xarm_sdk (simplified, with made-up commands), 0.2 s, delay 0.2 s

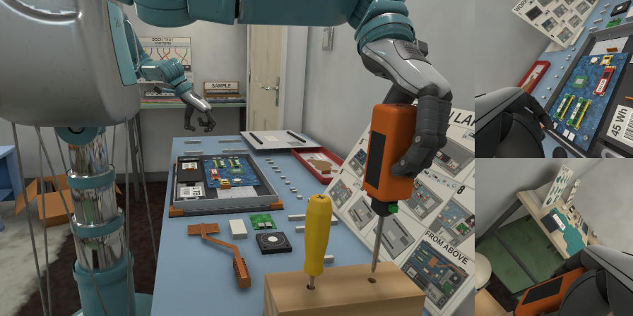R 502 -591 235, -19 -5 -98, 0 -100 5, 36, tips 15 19 125, 21 70 125, 4 71 126. L 316 131 109, -1 0 -100, -90 44 1, 17, tips 17 -24 106, 17 -69 108, 6 -43 75. Base. Camera 261 -908 348, 16 94 -30, 99 -17 0
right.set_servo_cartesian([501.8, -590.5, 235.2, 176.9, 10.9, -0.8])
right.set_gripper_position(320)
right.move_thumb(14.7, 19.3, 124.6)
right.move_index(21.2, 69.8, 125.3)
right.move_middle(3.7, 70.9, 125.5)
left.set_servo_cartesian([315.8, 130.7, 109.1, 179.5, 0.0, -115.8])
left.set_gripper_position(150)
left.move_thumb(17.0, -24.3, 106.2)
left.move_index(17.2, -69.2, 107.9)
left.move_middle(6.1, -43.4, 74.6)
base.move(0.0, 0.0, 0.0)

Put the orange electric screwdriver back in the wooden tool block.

right.set_servo_cartesian([502.0, -589.6, 235.2, 176.3, 10.4, -2.4])
right.set_gripper_position(184)
right.move_thumb(17.7, 49.2, 115.6)
right.move_index(19.9, 51.1, 119.2)
right.move_middle(4.1, 60.6, 122.3)
left.set_servo_cartesian([315.6, 130.8, 109.2, 179.6, 0.0, -115.8])
left.set_gripper_position(153)
left.move_thumb(17.1, -24.1, 105.8)
left.move_index(17.4, -69.6, 107.2)
left.move_middle(6.1, -43.5, 74.8)
